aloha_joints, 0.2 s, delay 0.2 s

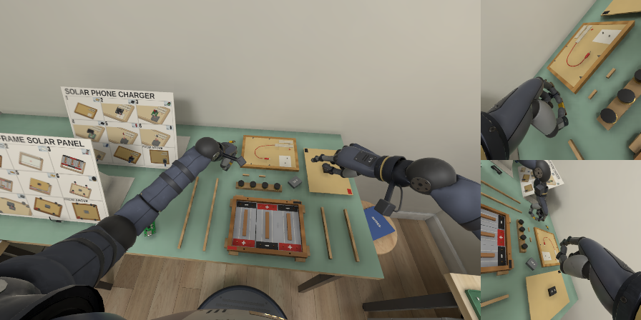R joints 19 66 -31 121 67 -38 -17, 493 -229 190, 33 8 -94, 57 78 27, 0, tips 32 78 94, 29 109 121, 5 40 64, -10 37 59, -22 38 54. L joints 30 17 -39 84 20 -63 19, 598 100 38, 0 1 -100, -95 30 0, 3, tips 17 -34 106, 19 -59 108, 7 -45 63, -10 -43 56, -22 -42 51. Torso joints 792. Base. Camera 125 8 677, 62 6 -79, 10 -99 0
[0.523, 0.305, -0.675, 1.474, 0.342, -1.104, 0.332, 0.03, 0.017, -0.034, 0.106, 0.019, -0.059, 0.108, 0.007, -0.045, 0.063, -0.010, -0.043, 0.056, -0.022, -0.042, 0.051, 0.331, 1.156, -0.550, 2.105, 1.162, -0.671, -0.289, 0.00, 0.032, 0.078, 0.094, 0.029, 0.109, 0.121, 0.005, 0.040, 0.064, -0.010, 0.037, 0.059, -0.022, 0.038, 0.054, 0.792, 0.000, 0.000, 0.000]

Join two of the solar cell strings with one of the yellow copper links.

[0.520, 0.359, -0.741, 1.538, 0.548, -1.066, 0.089, 0.00, 0.019, -0.039, 0.104, 0.020, -0.053, 0.105, 0.007, -0.045, 0.063, -0.010, -0.043, 0.056, -0.021, -0.041, 0.051, 0.331, 1.156, -0.550, 2.105, 1.161, -0.672, -0.289, 0.00, 0.032, 0.078, 0.094, 0.028, 0.109, 0.121, 0.005, 0.040, 0.064, -0.010, 0.037, 0.059, -0.022, 0.038, 0.055, 0.792, 0.000, 0.000, 0.000]
